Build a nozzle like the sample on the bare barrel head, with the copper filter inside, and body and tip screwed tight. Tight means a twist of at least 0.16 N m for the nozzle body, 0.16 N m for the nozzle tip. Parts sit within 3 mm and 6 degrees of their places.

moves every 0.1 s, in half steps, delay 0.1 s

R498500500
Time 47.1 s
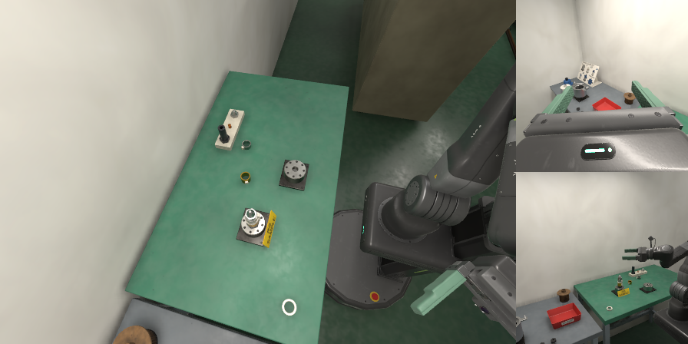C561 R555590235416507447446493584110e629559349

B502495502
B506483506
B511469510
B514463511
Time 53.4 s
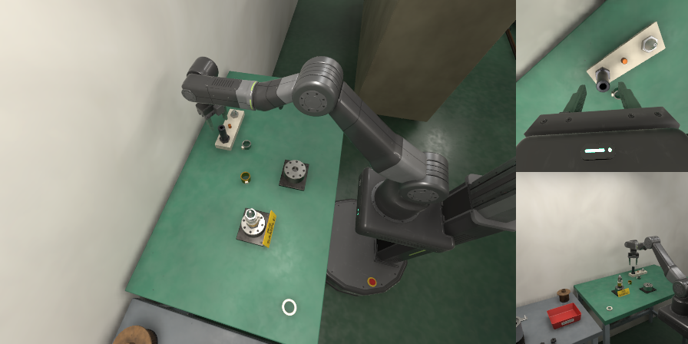C561 R452678403500600500570500572060e531597358

hold
R502500498
R506506497
R509516494500502498500
R509532494
R507550495
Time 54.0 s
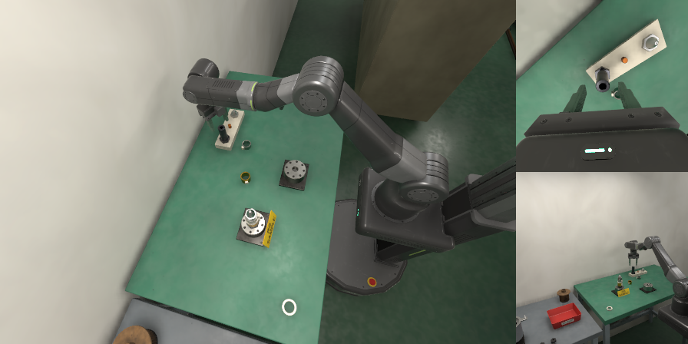C561 R453680402501600500570500571060e531597358

R506566497
R504574497
R502566500
R502548500
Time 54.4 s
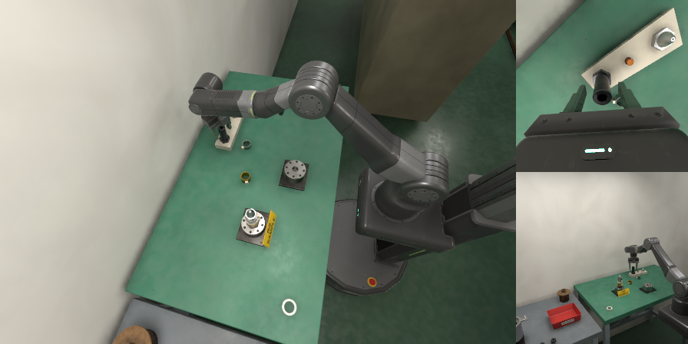C561 R454695402501600500570499571060e528602359

R502530500
R502518498
R502510498
hold
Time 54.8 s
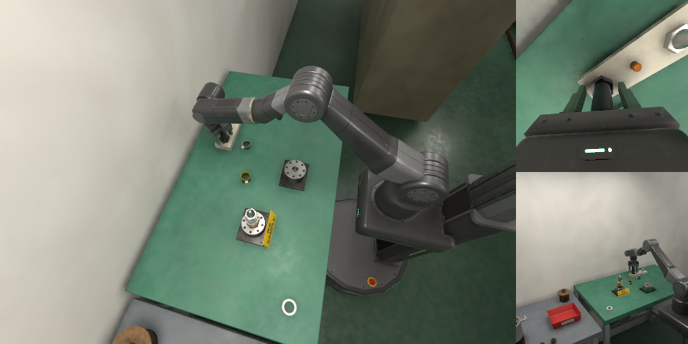C561 R454701402501600500570499571060e526604359

R502498500
R502498500500500500460
R502498500500500500460
R502498500500500500460
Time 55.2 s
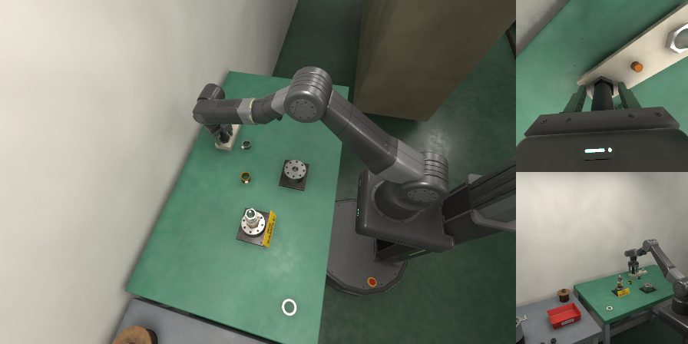C561 R454702402501600500570499571047e526604359

R502498500500500502460
R502498500500500502490
R502498500500500500490
R502498500500500500490
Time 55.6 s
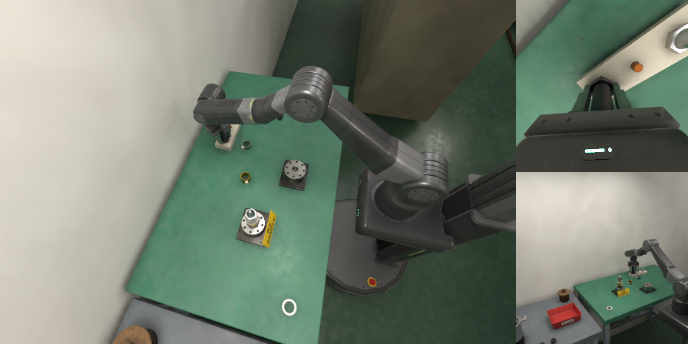C561 R454702402501600500570500571039e526604359

hold
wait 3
R502486498
R502472498
R506450497
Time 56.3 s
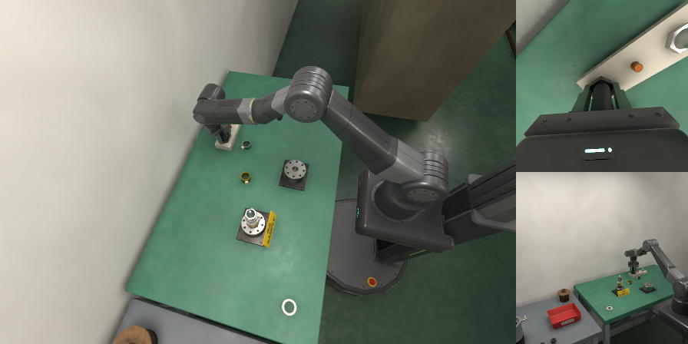C561 R454701402500600500570500571039e527603359

R513432494
R535424480
R559428464
R577442452
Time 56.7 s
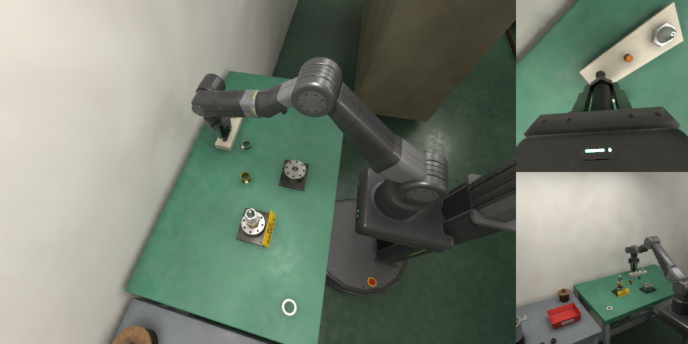C561 R459688399500600500570500571039e535590356

R585456449
R588468446
R592476446
R594482443
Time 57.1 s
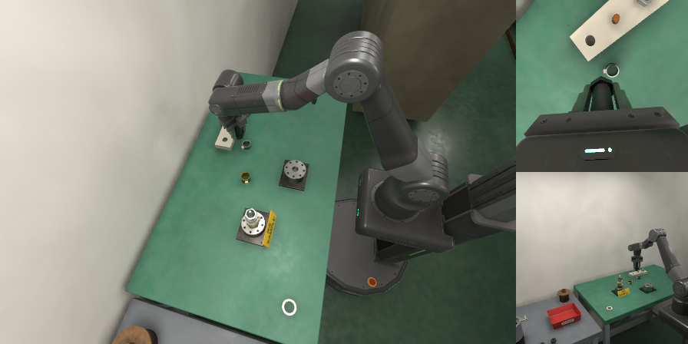C561 R477680388500600500570500571039e551574348

R594486443
R592490444
R592492446
R594494445
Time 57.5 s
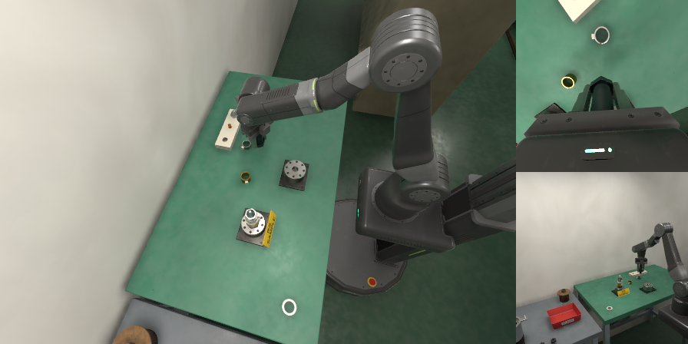C561 R497678376500600500570500571039e566564341

R594496445500498498500
R592502444
R588512446
R572524459
